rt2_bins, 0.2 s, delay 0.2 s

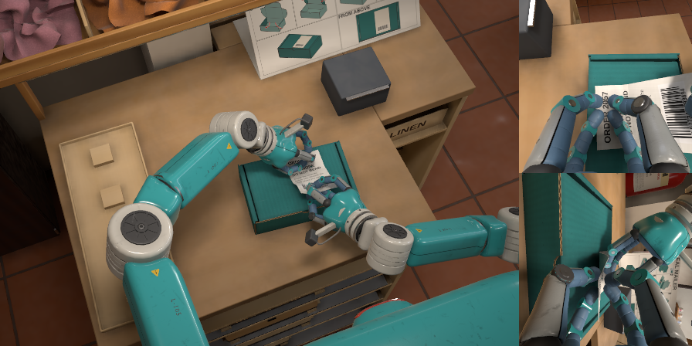R 447 -18 103, 87 27 -41, 47 -69 55, 10, tips 0 -17 121, 8 0 118, 0 6 117, -19 0 122. L 530 -29 81, -5 -64 -77, -75 -48 45, 12, tips 0 13 123, 14 0 123, 0 -12 122, -12 0 122. Base. Camera -1 225 1168, 43 -13 -89, -33 -94 -2

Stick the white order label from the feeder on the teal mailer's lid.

0 124 128 128 128 128 128 233 128 127 129 130 128 130 128 131 130 125 128 130 128 128 128 128 128 128 187 128 128 128 128 128 128 128 127 128 127 128 128 128 128 128
